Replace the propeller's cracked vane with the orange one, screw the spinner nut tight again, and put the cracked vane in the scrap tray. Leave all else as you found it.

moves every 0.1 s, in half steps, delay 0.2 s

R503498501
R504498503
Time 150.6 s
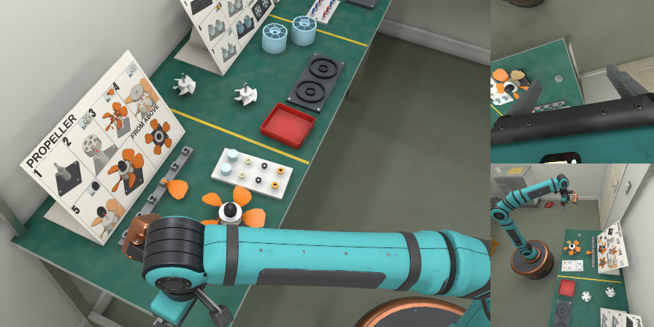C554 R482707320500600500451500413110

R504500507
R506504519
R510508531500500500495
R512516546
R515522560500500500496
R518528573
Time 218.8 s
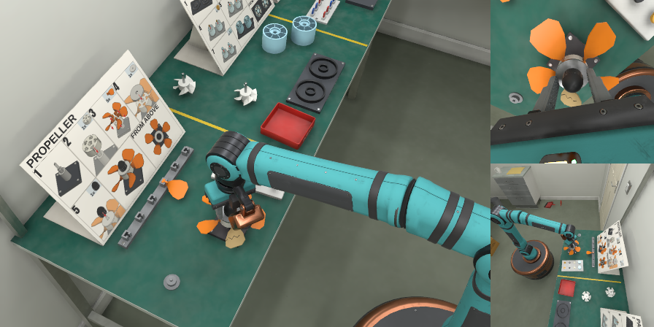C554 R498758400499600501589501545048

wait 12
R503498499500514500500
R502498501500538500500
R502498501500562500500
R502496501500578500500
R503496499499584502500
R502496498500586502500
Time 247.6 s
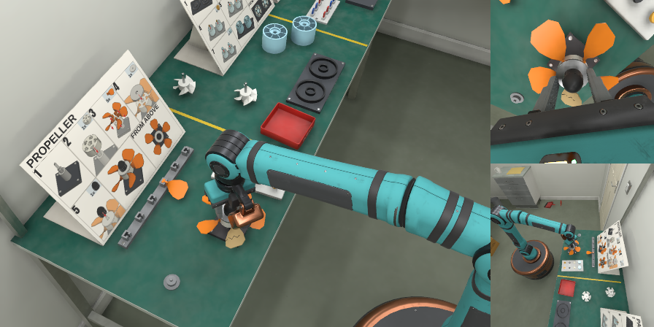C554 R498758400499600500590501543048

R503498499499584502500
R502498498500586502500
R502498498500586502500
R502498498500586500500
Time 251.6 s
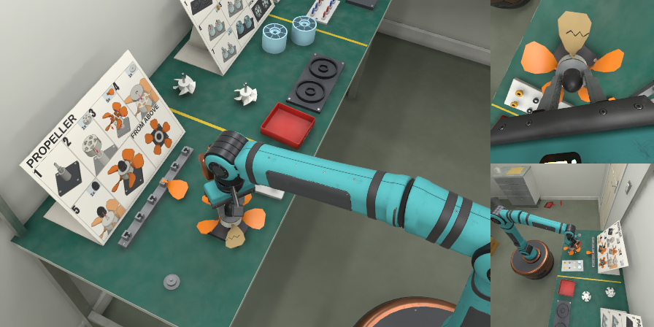C554 R498758400501600501411501455034

hold
R503496499499500502495
hold
hold
hold
R501496498
R501496498500500500500
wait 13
R501496498500482500500
R501496498502450501500
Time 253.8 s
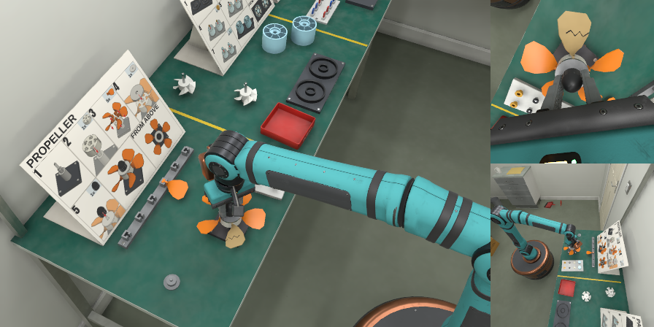C554 R498758400500600501411501455031

R503496499502418501500
R503496499500400500500
R503496500501392498500
R503496500501390499500
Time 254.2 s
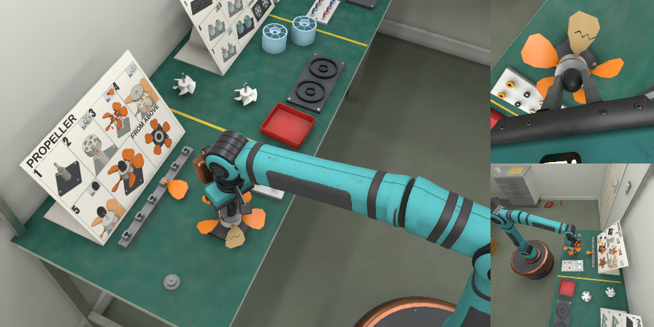C554 R498758400500600501425501433031

R502496499502388499500
R502496499502388499500
R502496499502388499500
R502496500502390500500
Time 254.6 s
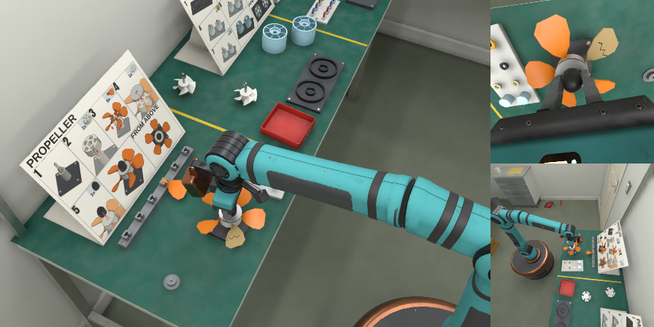C554 R498758400500600501483501402031

R502496500502390500500
R502496500502390500500
R502496499502388499500
R501496498503388499500
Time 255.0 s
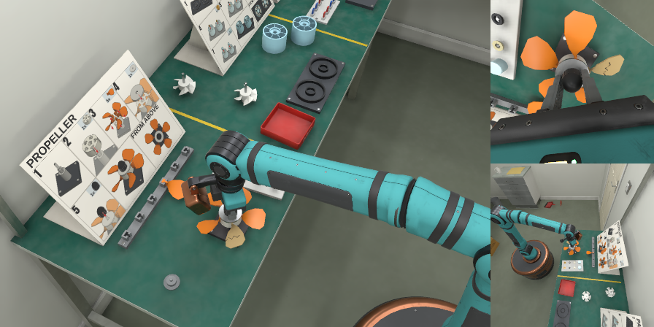C554 R498758400499600501534501406031

R501496498503388499500
R501496498502390501500
R502496499500390500500
R502496499500390500500
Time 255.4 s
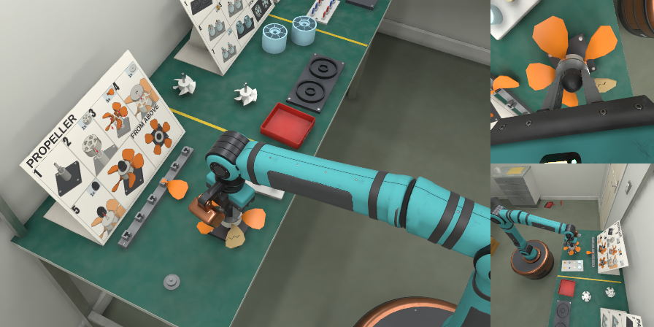C554 R498758400499600501581501442031

R502496499502388499500
R502496499502388499500
R502496500502388500500
R502496500500406500500
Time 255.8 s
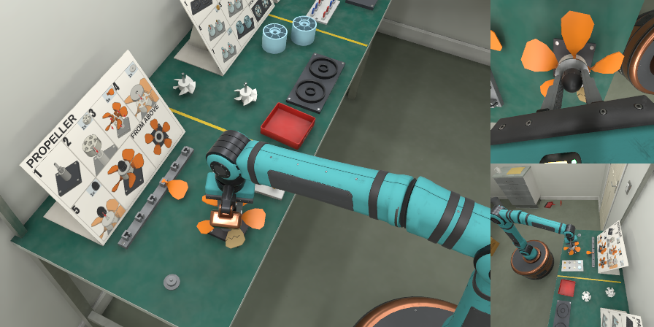C554 R498758400499600500600501497031

R502496500500438500500
hold
hold
hold
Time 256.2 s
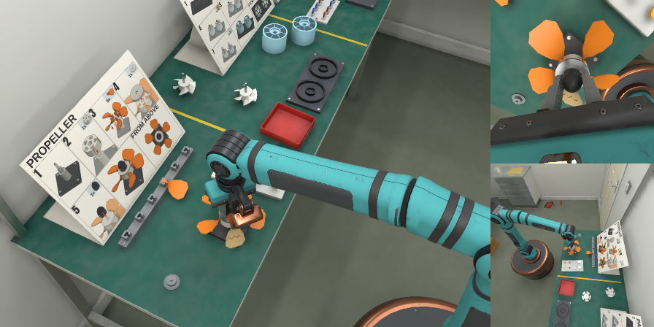C554 R498758400499600500590501543031

hold
hold
hold
hold
hold
R503494499
hold
hold
R503498499
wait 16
R501498498500500500517
hold
hold
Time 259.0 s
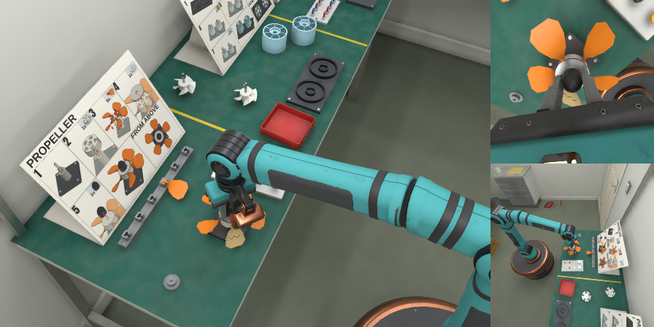C554 R499758400499600500589501545031

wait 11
R502496501500500500495
hold
hold
hold
hold
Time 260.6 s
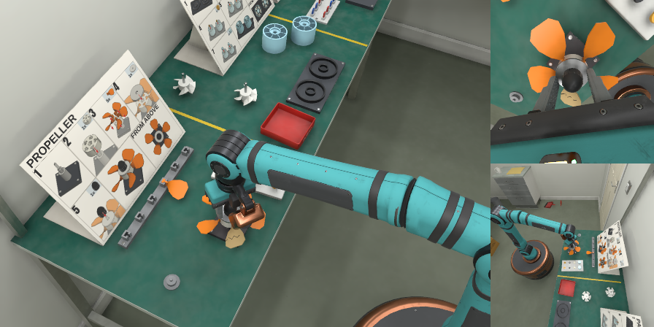C554 R498758400499600500589501545048

hold
R501498498500500500495
hold
R501498498500500500495
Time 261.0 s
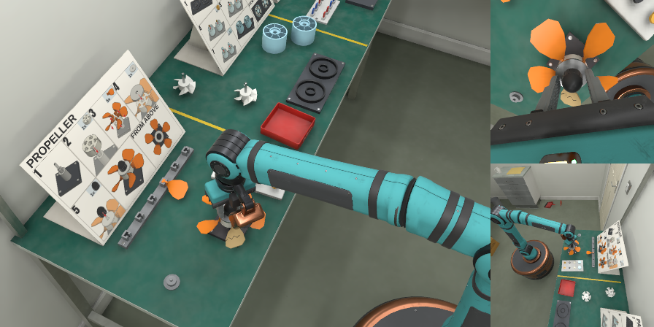C554 R498758400499600500589501545038

hold
R503498499500500500495
hold
hold
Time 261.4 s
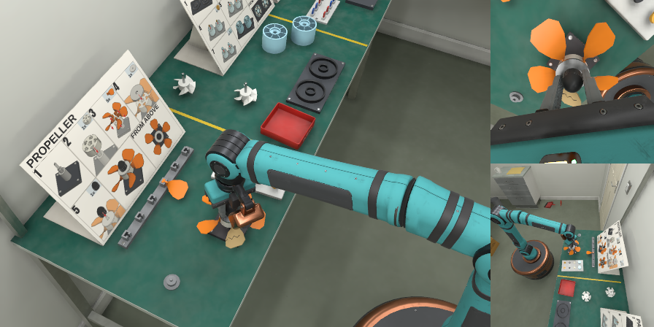C554 R498758400499600500589501545031

hold
R501498498500500500495
hold
hold
hold
hold
hold
hold
R503498499
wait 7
R503498499500500500517
hold
hold
hold
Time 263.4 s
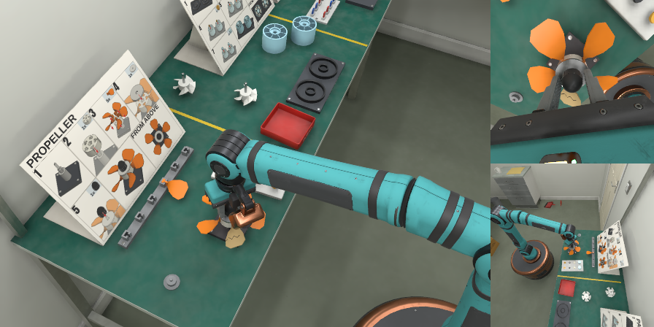C554 R499758400499600500589501545048

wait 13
R501498498500514500500
R501498498500538500500
R500498500500562500500
R500496500500578500500
R500496500500584500500
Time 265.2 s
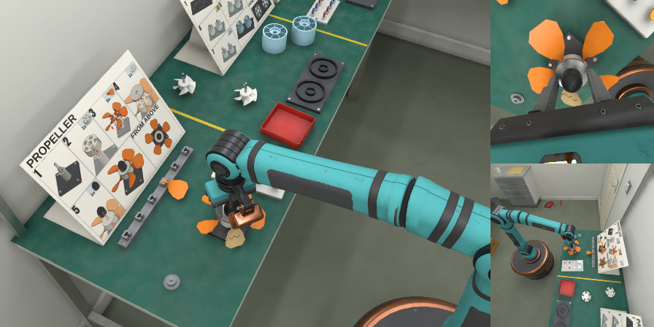C554 R499758400499600500592501540048

R502496498498586500500
R502498498498586500500
R502498498498586502500
R502498498500586502500
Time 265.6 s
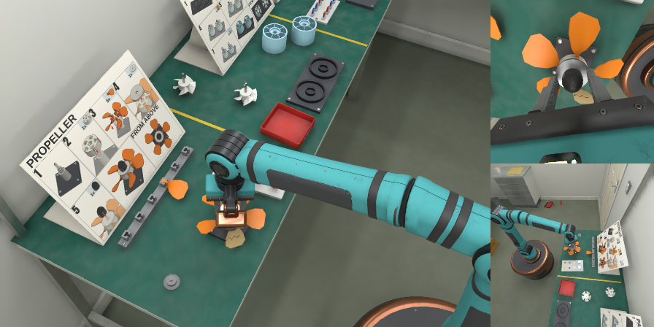C554 R498757400500600500600500492048

R502498500500586500500
R502498499500586500500
R500498500500586500500
R500498500500586500500
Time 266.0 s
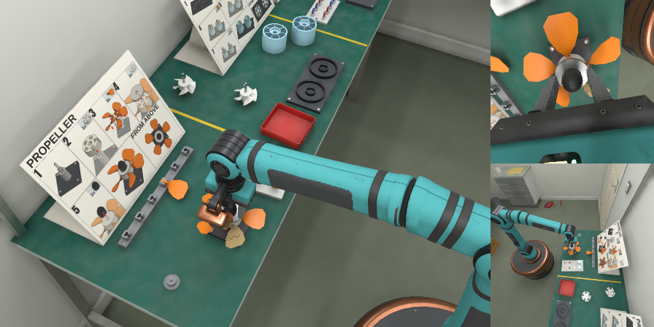C554 R498758400499600500589501454048

R502496499498586501500
R503498500499586501500
R503498500499586502500
R503498499500586500500
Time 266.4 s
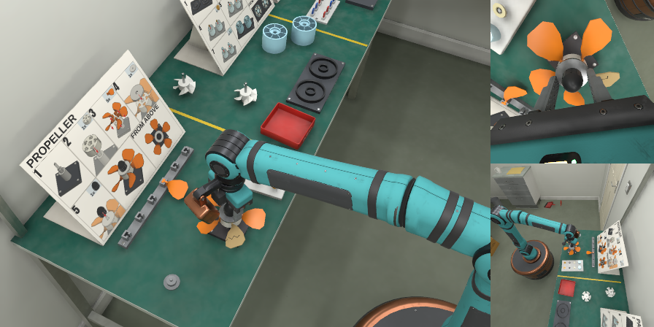C554 R498758400499600500558500419048

R501498498498586499500
R501498498498586499500
R502498498498586500500
R502496498500586500500
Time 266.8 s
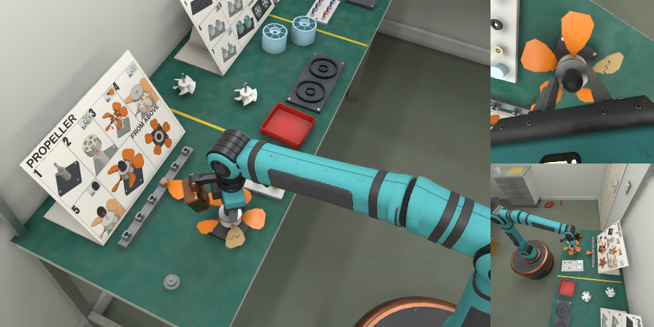C554 R498758400499600500516500401048

R502496500500586500500
R502496500500586500500
R502498499500586500500
R502498499500586500500
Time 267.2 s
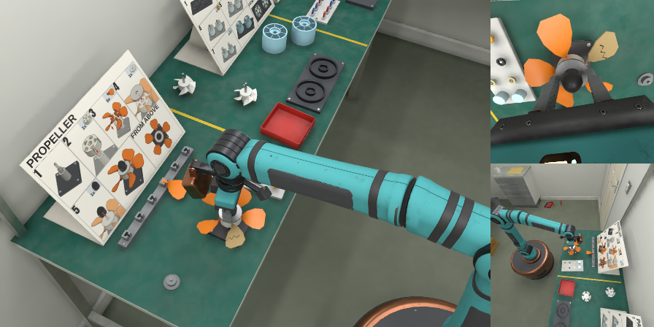C554 R498758400499600499470499405048

R502498499500586500500
R502498499500586500500
R501498499500572500500
R501498498500548500500
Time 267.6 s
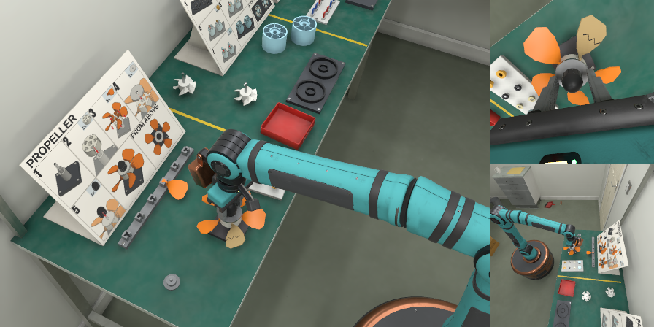C554 R498758400499600500430499429048

hold
hold
hold
hold
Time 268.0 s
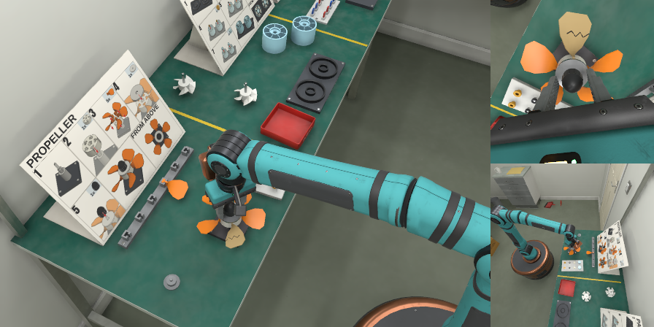C554 R498758400499600500411499454048

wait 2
R500498500500500500495
hold
R500498500500500500495
hold
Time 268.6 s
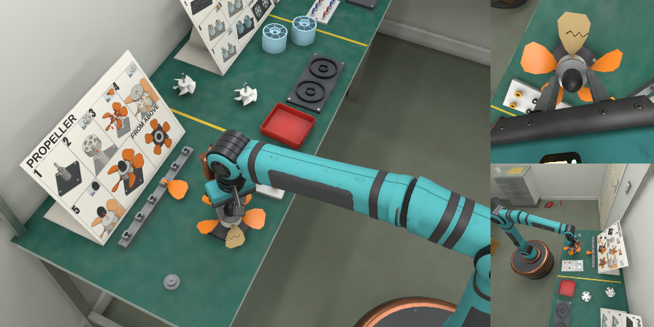C554 R498758400499600500411499455043

R503496499500500500495
hold
R503498499500500500495
hold
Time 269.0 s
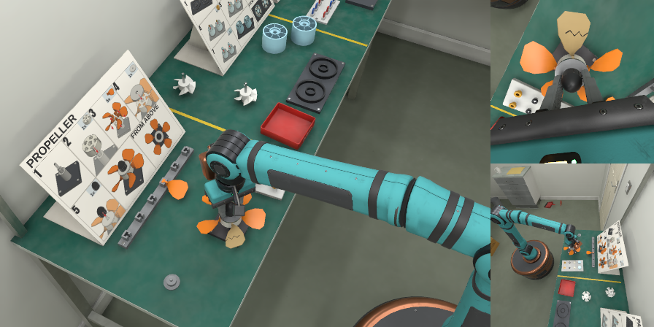C554 R498758400499600500411499455033

R501498498
hold
R501498498500500500495
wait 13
R503498499
hold
hold
R503498499500492500500
R501498498500480500500
R501498498500468500500
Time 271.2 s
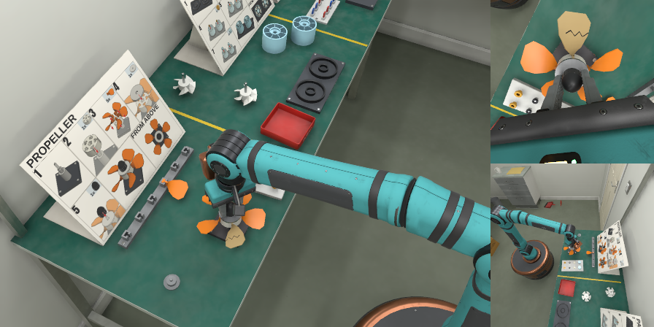C554 R498758400499600500411499454031

R501498498500462500500
R501498498500458500500
R501498498500458500500
R501498498500456500500
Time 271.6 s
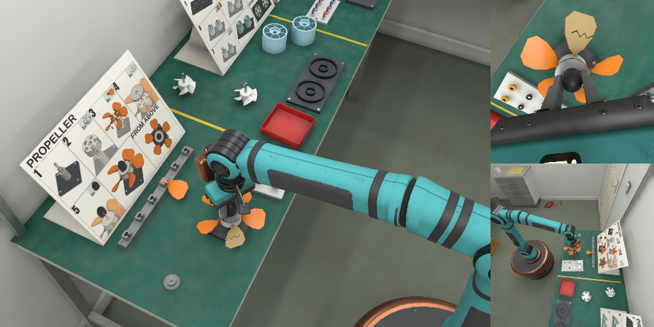C554 R498758400499600500419499441031

R501498498500456500500
R501498499500456500500
R501498499501458501500
R502498499501458502500
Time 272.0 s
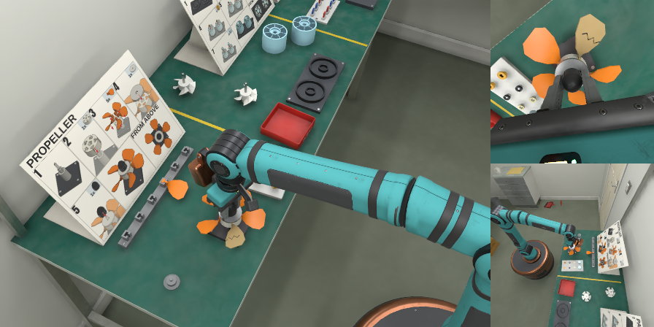C554 R498758400499600500437499422031

R502498499501458502500
R502498499500456500500
R502498499500456500500
R502498499500456500500
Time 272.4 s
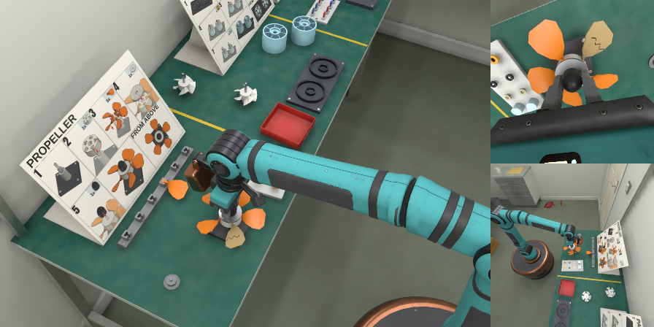C554 R498757400499600500456499410031

R502498499500458500500
R502498499500458500500
R502498499500458500500
R502498500500464500500
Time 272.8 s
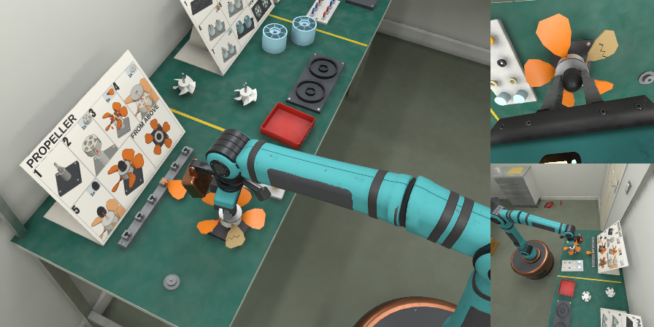C554 R498757400499600499478499402031

R502498500500476500500
hold
hold
hold
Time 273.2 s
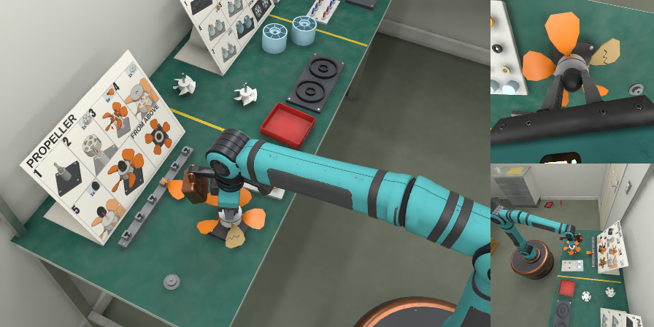C554 R498757400499600499493499400031

hold
R502498500502482500500
R502498500502454500500
R502498500502424502500
R502498500502406500500
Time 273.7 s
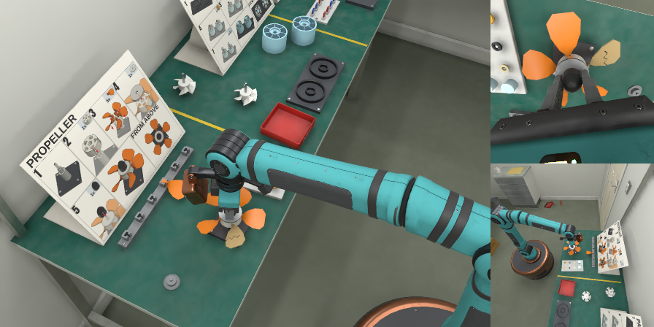C554 R498757400499600499502499400031

R502498500502398500500
R502498499502396501500
R503498499502396501500
R501498498502396501500
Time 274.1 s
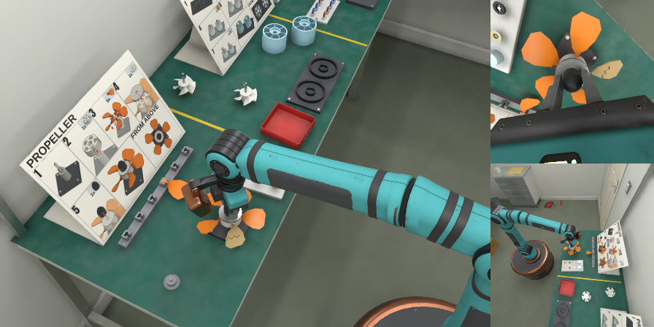C554 R498757400499600499551500414031

R501498498502398501500
R501498499501398501500
R502496499501396502500
R502496499503396501500
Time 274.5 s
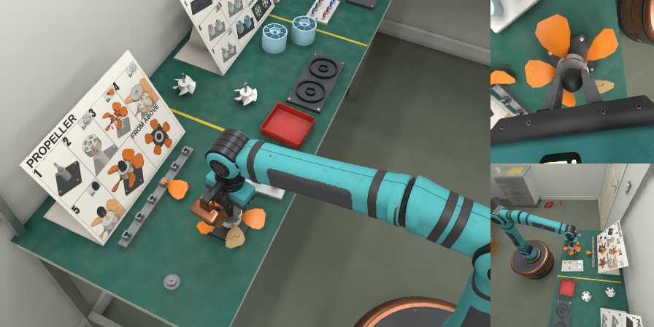C554 R498757400499600499585500448031

R502496499503396501500
R502496500502396502500
R502496500502396502500
R502498500502414502500
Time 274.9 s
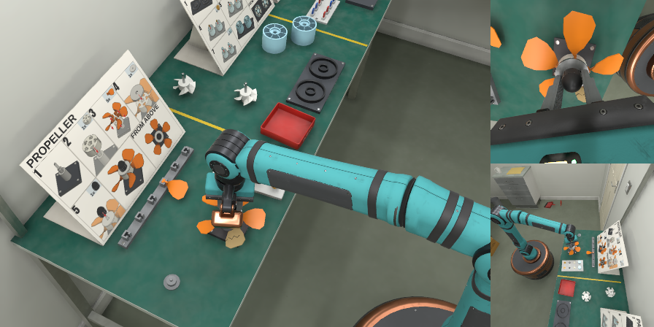C554 R498757400499600500600501501031

R502498500502442500500
R502498501500472500500
hold
hold
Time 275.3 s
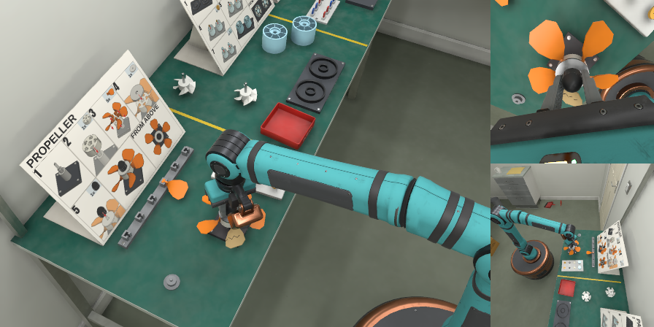C554 R498757400499600500590501544031

hold
hold
hold
R502496501
hold
R502494501
R503498499
hold
hold
hold
R502498501
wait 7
R503498499
hold
hold
hold
hold
R503498499500500500517
hold
hold
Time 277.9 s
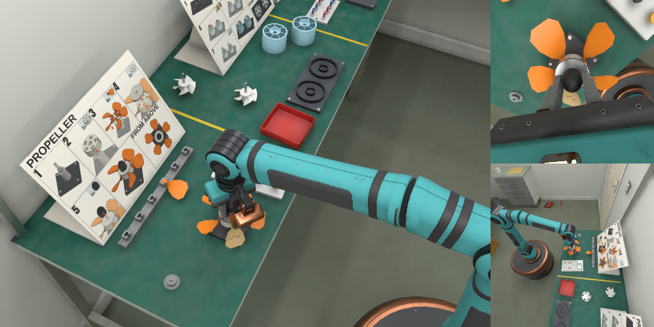C554 R499757400499600500589501545031

hold
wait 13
R500498500500510500500
R500498500500534500500
R500498500500558500500
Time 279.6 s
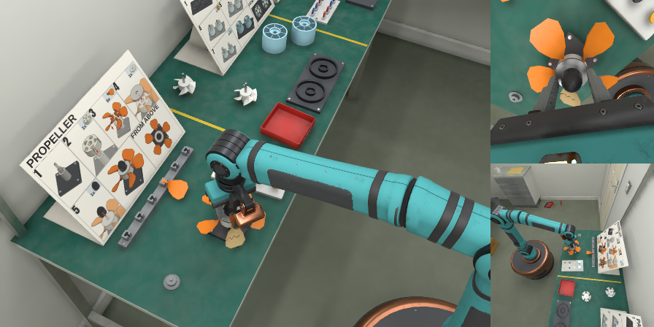C554 R499757400499600500589501545048

R501496498500576500500
R503496499500584500500
R502496499500586500500
R502498500498586502500
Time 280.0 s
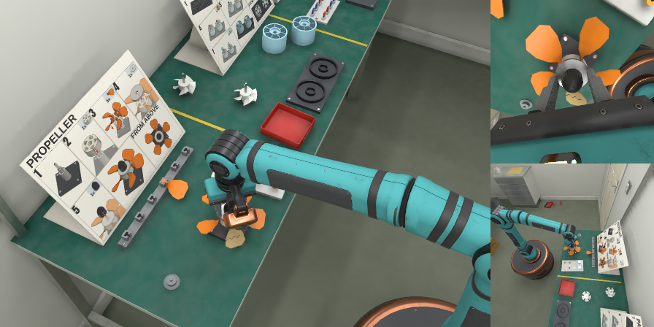C554 R498757400499600500597501523048

R502498500498586502500
R502498500498586500500
R502498500500586500500
R501498497500586500500
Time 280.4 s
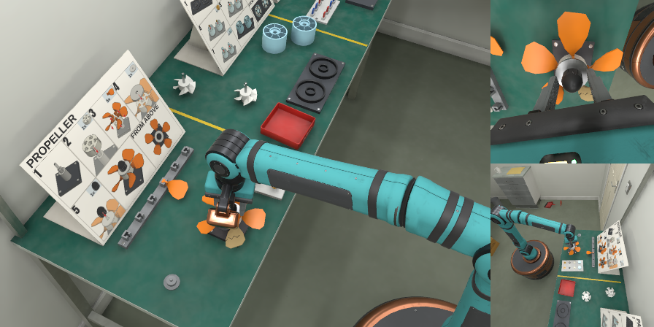C554 R498757400499600499596501472048

R501498497500586500500
R502496499498586501500
R502498499498586501500
R501498501500586500500
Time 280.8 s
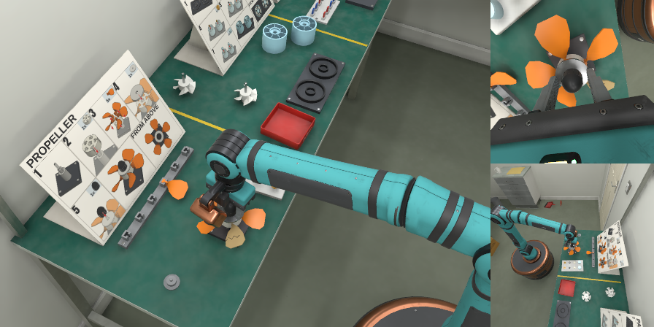C554 R498757400499600500577500436048

R501498498500586500500
R501498498500586500500
R501498498500586500500
R502498499498586499500
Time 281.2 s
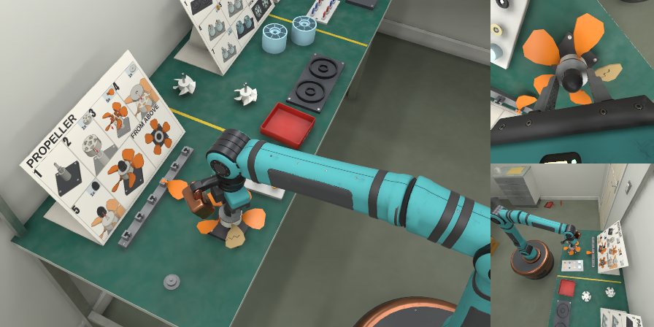C554 R498757400499600500534500406048

R502498500498586500500
R502498500498586500500
R502496500500586500500
R502496500500586500500
